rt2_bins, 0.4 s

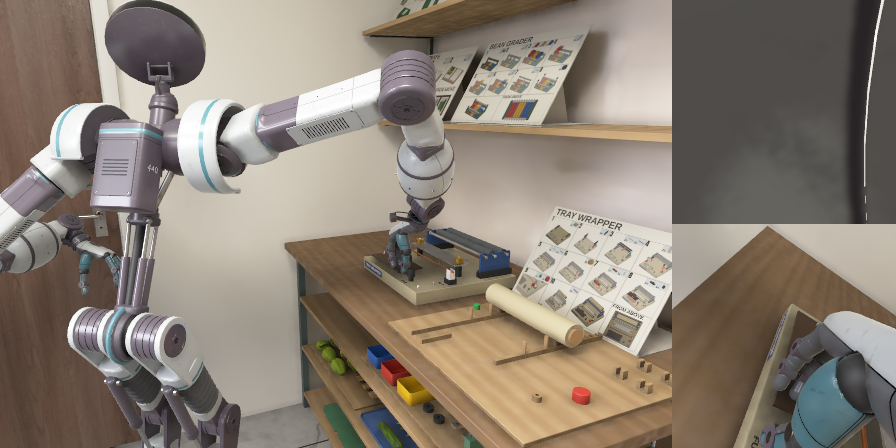R 390 -597 908, 0 0 -100, 84 54 0, 39, tips 25 27 154, 34 87 154, 8 87 154. L 154 341 844, -36 -28 -89, -25 95 -19, 93, tips 21 -1 153, 30 -115 154, 6 -115 154. Base. Camera -1045 -809 1397, 93 27 -24, 28 -96 -2

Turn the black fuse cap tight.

0 140 110 128 128 128 128 183 126 129 128 128 128 128 128 128 128 128 128 128 128 128 128 56 128 128 128 128 128 128 128 128 128 128 128 128
